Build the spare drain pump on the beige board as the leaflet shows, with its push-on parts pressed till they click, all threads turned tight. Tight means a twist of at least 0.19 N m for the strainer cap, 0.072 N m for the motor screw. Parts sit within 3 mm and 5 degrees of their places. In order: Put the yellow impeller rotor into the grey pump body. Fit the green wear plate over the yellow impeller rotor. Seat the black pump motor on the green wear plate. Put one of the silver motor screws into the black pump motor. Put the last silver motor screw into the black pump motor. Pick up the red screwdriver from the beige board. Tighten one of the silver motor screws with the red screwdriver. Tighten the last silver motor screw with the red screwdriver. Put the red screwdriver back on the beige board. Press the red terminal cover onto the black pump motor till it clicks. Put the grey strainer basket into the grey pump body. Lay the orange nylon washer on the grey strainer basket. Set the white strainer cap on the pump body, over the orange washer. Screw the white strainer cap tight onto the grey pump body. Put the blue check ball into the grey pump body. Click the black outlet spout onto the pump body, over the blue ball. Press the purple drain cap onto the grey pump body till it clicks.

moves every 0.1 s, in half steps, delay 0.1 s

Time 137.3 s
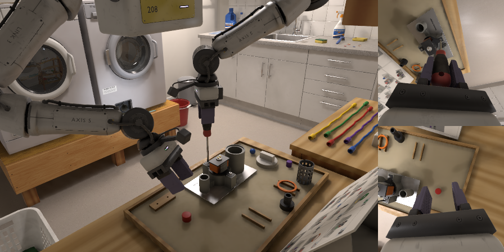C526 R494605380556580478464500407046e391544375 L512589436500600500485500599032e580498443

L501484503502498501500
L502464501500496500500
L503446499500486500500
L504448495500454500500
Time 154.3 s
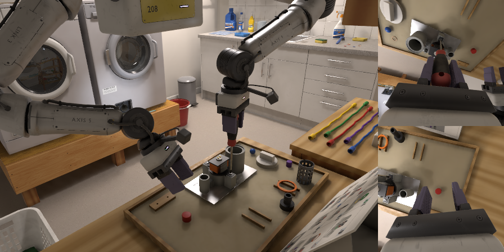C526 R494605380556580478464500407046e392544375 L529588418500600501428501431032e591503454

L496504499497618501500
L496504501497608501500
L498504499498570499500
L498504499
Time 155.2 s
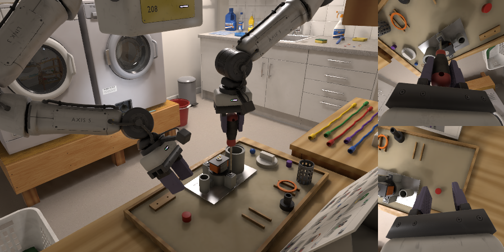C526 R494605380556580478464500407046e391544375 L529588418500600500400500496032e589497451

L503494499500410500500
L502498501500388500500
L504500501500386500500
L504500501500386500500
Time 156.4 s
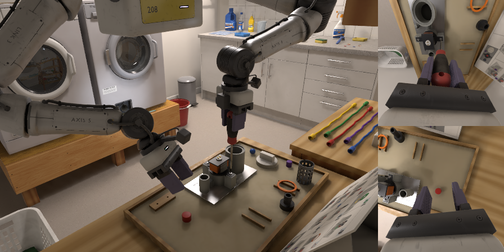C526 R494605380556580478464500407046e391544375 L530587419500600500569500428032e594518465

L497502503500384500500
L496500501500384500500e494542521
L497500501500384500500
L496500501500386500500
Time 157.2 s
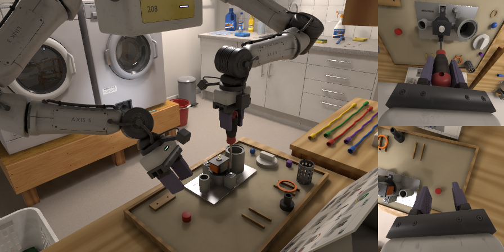C526 R494605380556580478464500407046e392544375 L528587420500600501564499577032e589537474

L499502497498392499500
L499508497498420499500
L498514499500460500500
L499510502500526500500e506488494
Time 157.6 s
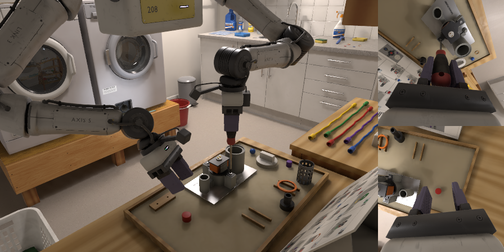C526 R494605380556580478464500407046e391544375 L528588419500600500503500600032e586544477

L501504503500582500500e521464484
L501504503500612500500
L501504503500618500500
L503504503500618500500e521452478
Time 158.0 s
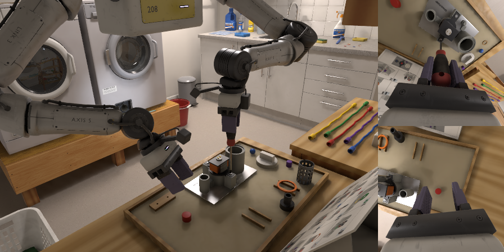C526 R494605380556580478464500407046e391544375 L528588420500600501556499583032e589536473

L504504501499618502500
L504506501500618500500
L502506501498618499500e511452474
L503506499498618499500
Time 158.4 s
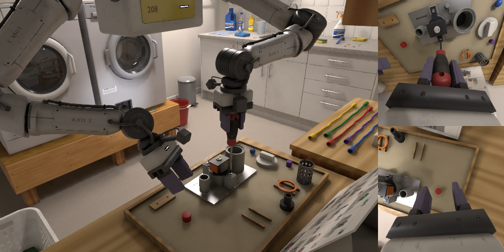C526 R494605380556580478464500407046e391544375 L529588420500600501599500514032e593526469

L503506499500618500500
L503506499498618499500
L503506499498618499500e501456475
L501506496498618499500
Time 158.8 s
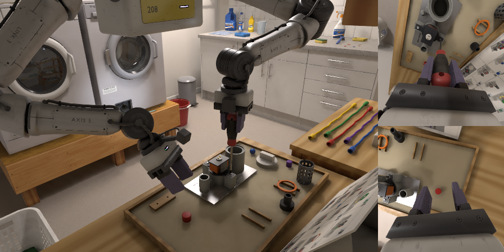C526 R494605380556580478464500407046e391544375 L530588420500600501577501436032e594517464

L501506496500618500500
L501506496498618499500
L499506497497618501500e492460474
L499506497497618501500
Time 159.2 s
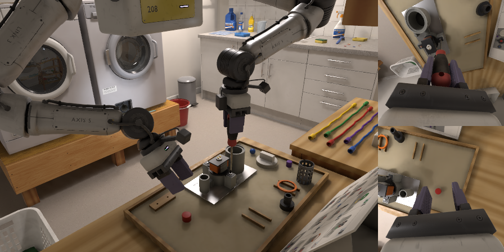C526 R494605380556580478464500407046e392544375 L530588419500600501503501400032e593509458

L497506497498618499500
L497506497498618499500
L497506497497618501500
L498506499497618501500e487466478
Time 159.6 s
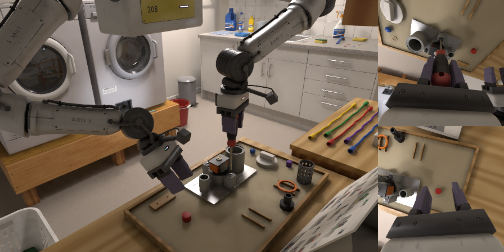C526 R494605380556580478464500407046e391544375 L529588418500600502428501431032e590501453

L496506501497610501500
L498506499497572501500
hold
hold
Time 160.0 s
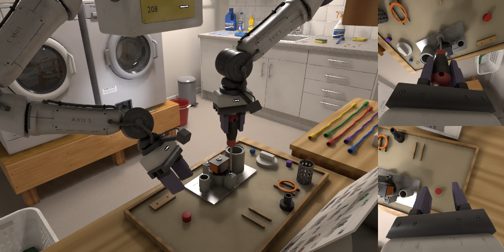C526 R494605380556580478464500407046e391544375 L529589418500600501401500485032e588497450

hold
L500498500
L500492500497494501500
L501490498497456501500
L503496499500412500500e512518515
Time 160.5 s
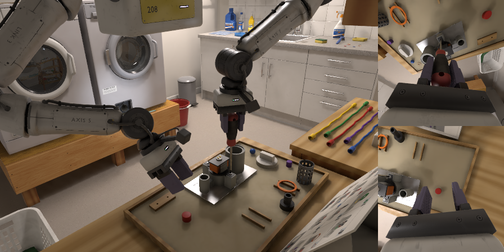C526 R494605380556580478464500407046e391544375 L529588418500600500402500481032e589497451

L504500501500390500500
L504500501500386500500
L503500503500384500500
L503500503500384500500e508534520
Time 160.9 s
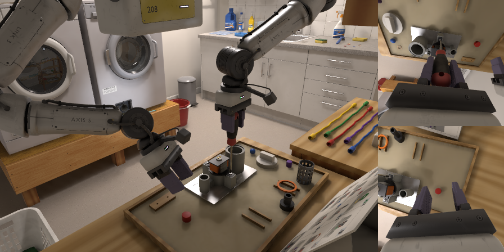C526 R494605380556580478464500407046e391544375 L529587418500600500444500417032e592504456

L503500503500384500500
L503500503500386500500
L501500504500386500500
L499500504500384500500e503536520
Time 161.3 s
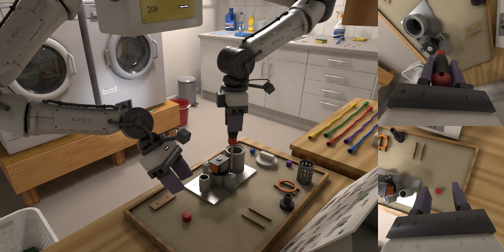C526 R494605380556580478464500407046e391544375 L530587419500600500524500403032e594512461

L497500503500384500500
L497500503500386500500
L499500504502384501500
L497500501500384500500e496540522
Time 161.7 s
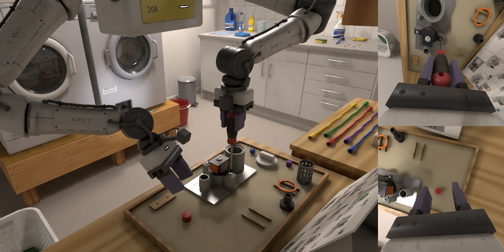C526 R494605380556580478464500407046e391544375 L529587420500600500588500453032e594520466

L497500501500384500500
L496500501500386500500
L497502501500386500500e490544522
L496500499501386498500
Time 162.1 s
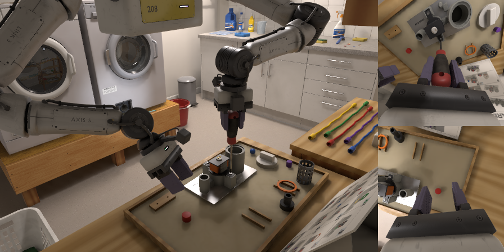C526 R494605380556580478464500407046e392544375 L529587420500600500594500534032e592529470

L496500499500384500500
L496500499500384500500e482544521
L498500499500384500500
L499500496501390498500
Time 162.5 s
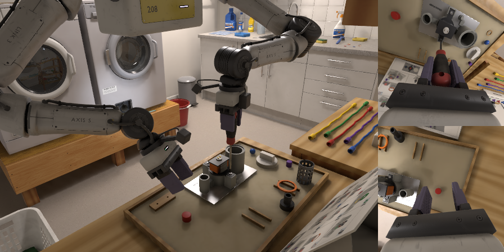C526 R494605380556580478464500407046e392544375 L528587420500600501537500593032e588539475

L499508497501420498500
L498514499498462499500e491516507
L500510500498526499500e508488494
L501506503500582500500e519466483
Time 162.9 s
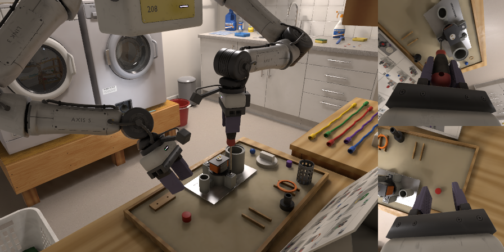C526 R494605380556580478464500407046e392544375 L528589419500600500493500600032e587542476

L501506503500612500500
L503506503500618500500
L503506503500618500500e519454477
L503506503500618500500
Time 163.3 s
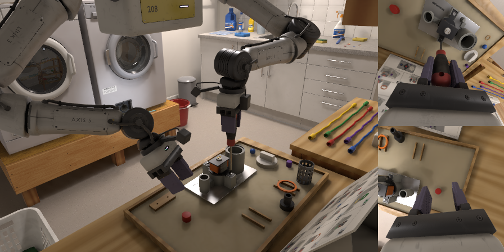C526 R494605380556580478464500407046e391544375 L528589420500600501564500577032e591533472

L504506501500618500500
L502506501498618499500e511454476
L502506501498618499500
L503506499498618499500
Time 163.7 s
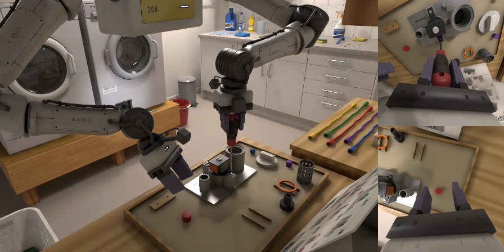C526 R494605380556580478464500407046e391544375 L529589420500600501600500503032e593524467

L503506499500618500500e504456476
L503506497500618500500
L503506497498618499500
L501506498498618499500e495458473
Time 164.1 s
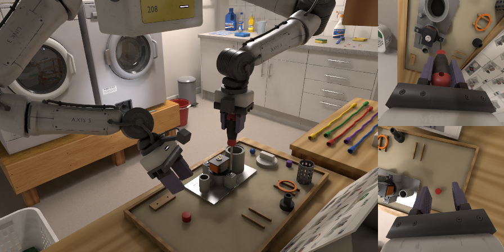C526 R494605380556580478464500407046e391544375 L530589419500600501569501428032e593515462

L501506498498618499500
L499506496498618499500
L499506496497618501500
L499506497497616501500e488462474
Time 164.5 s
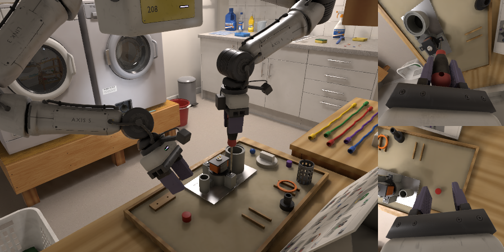C526 R494605380556580478464500407046e391544375 L530589419500600501493501400032e592506457

L497506497497616501500
L497506497497618501500
L496506499497618501500
L496506499497610501500
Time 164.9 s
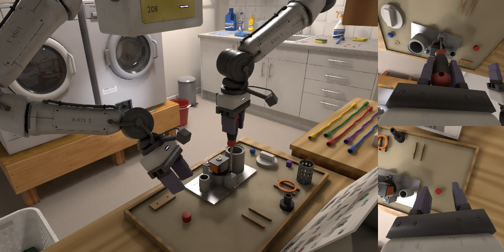C526 R494605380556580478464500407046e391544375 L529589418500600502421501438032e589499451

L498506499497572501500e488480485
L498506499497530501500
hold
L500506500
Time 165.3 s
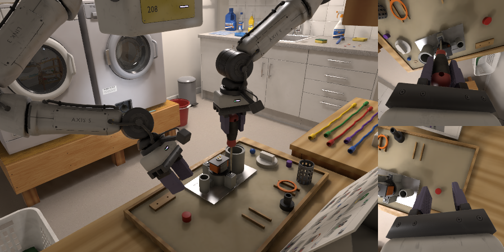C526 R494605380556580478464500407046e391544375 L529589418500600501403501476032e587496449

hold
L500500500
L500492500497494501500
L501492498497454501500
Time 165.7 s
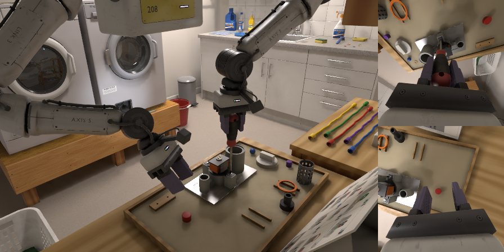C526 R494605380556580478464500407046e391544375 L529589418500600501403501476032e588495450

L503494499500412500500
L503500503500390500500
L504500501500386500500e515530522
L504500501500384500500
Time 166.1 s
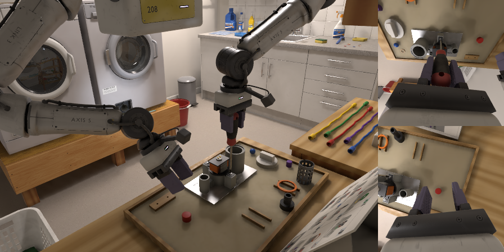C526 R494605380556580478464500407046e391544375 L529588418500600500428500430032e590500453

L503500503500384500500
L501502504500386500500
L501500504500386500500e507536522
L499500502500384500500
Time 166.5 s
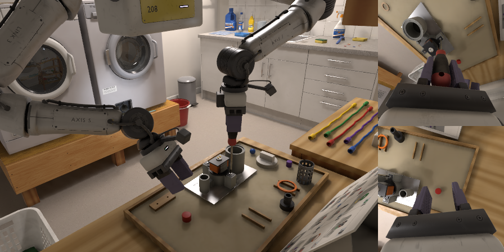C526 R494605380556580478464500407046e391544375 L530588419500600500503500400032e593507458

L499500502500384500500
L499500504500384500500e503538522
L499500504500384500500
L497500503500386500500
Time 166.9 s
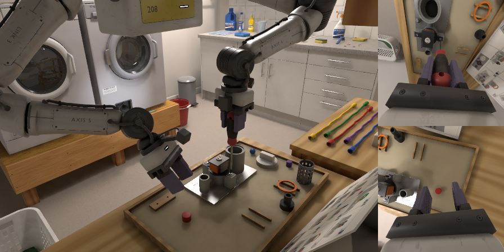C526 R494605380556580478464500407046e391544375 L530587419500600500583500444032e594517464

L497500503500386500500e495540520
L496500501500384500500
L498500499500384500500
L497500501500384500500e490544522
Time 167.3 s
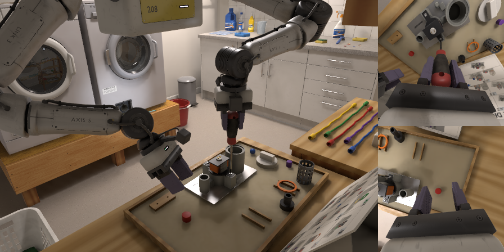C526 R494605380556580478464500407046e391544375 L529587420500600500597500525032e593527469

L496500499500386500500
L496500499500386500500
L496502499500384500500e483544519
L499500497501384498500
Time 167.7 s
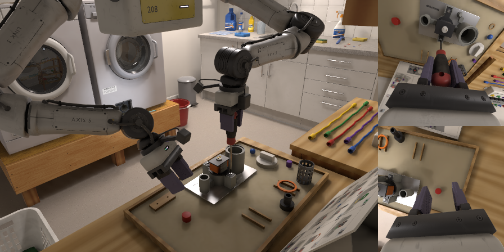C526 R494605380556580478464500407046e391544375 L528588420500600500547500588032e590536473

L499500496501390498500
L499508497500420500500
L498514499500458500500
L500510500500504500500e501496498
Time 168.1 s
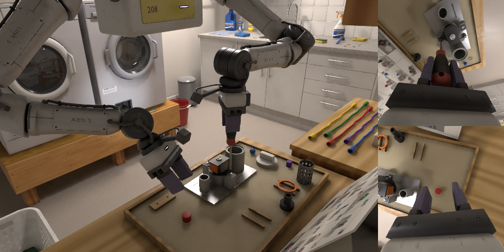C526 R494605380556580478464500407046e391544375 L528589419500600500482500598032e586543476

L499506502500534500500e509484493
L499506502499532502500
hold
hold
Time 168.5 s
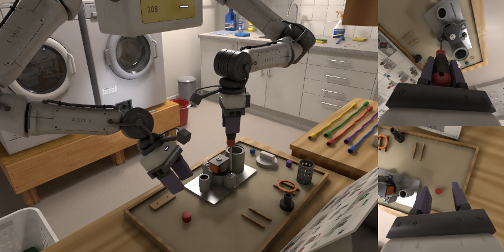C526 R494605380556580478464500407046e391544375 L528589419500600501496499600032e587541475

hold
L499506502500534500500
L499506502500568500500
L501506503499582502500e516466485
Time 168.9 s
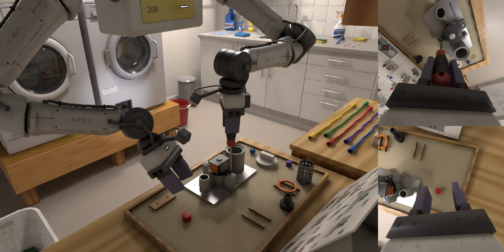C526 R494605380556580478464500407046e391544375 L528589419500600501504499600032e588540475

L501506503499582502500
L501506503498584499500
L501506503498580499500
L501506503500562500500
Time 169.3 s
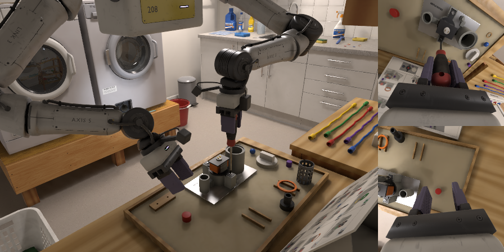C526 R494605380556580478464500407046e391544375 L528589420500600501564500577032e591532471

L502506501500542500500e505480491
L499506502498532499500
L501506503498528499500
L500506500500528500500
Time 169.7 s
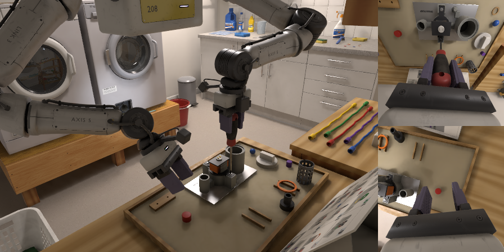C526 R494605380556580478464500407046e392544375 L529589420500600500584500555032e592529470

L502506501500532500500
L502506501500550500500
L502506501498570499500
L502506501500582500500e507466481
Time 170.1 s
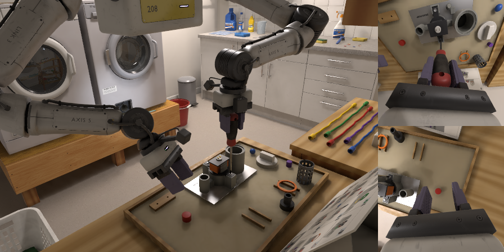C526 R494605380556580478464500407046e392544375 L529589420500600501596500528032e593526468

L502506501500580500500
L502506501498560499500
L502506501498540499500
L502506501500532500500
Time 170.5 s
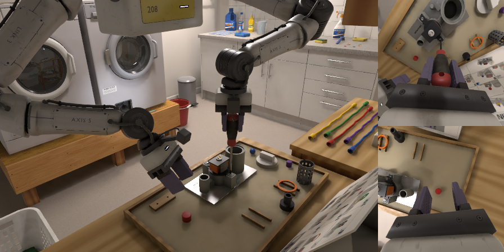C526 R494605380556580478464500407046e391544375 L529589420500600501598500481032e593520465

L503506499500530500500
L500506500498528499500
L500506500498532499500
L501506498498550499500
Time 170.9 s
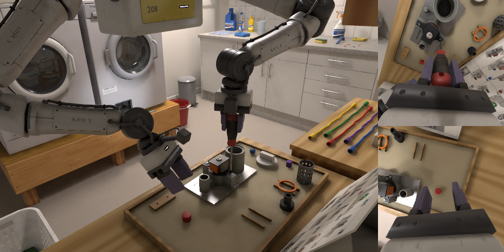C526 R494605380556580478464500407046e391544375 L529589420500600501593501464032e593519464

L503506499500570500500e500470483
L503506499497580501500
L503506499497584501500
L501506498498584499500
